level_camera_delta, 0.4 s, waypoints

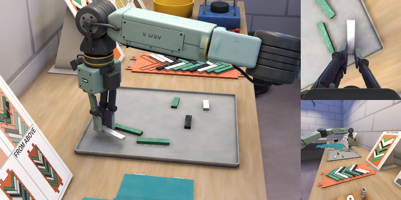R -106 541 930, 0 100 0, -66 0 -75, 14. Base. Camera 586, 0 46 89, 100 -1 0

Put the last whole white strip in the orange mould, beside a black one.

R539486635504446499486 B500500500
